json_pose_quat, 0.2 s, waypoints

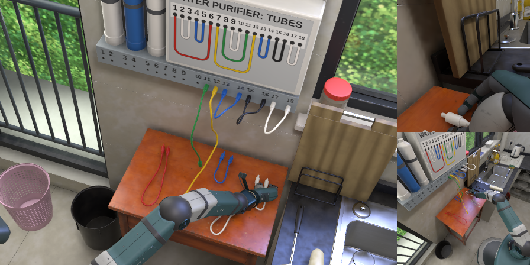R 783 -322 13, 74 24 -63, 29 -96 -3, 12, tips 15 28 124, 16 66 125, 6 43 74. Base. Camera -333 -455 1649, 59 22 -78, 40 -91 4
{"arm": {"position": [0.783, -0.322, 0.013], "rotation": [0.075, -0.894, -0.126, -0.422], "gripper": 0.012, "thumb": [0.015, 0.028, 0.124], "index": [0.016, 0.066, 0.125], "middle": [0.006, 0.043, 0.074]}, "base": [0.000, 0.000, 0.000]}

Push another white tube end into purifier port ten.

{"arm": {"position": [0.783, -0.322, 0.011], "rotation": [0.075, -0.895, -0.126, -0.422], "gripper": 0.011, "thumb": [0.015, 0.030, 0.124], "index": [0.015, 0.064, 0.125]}}
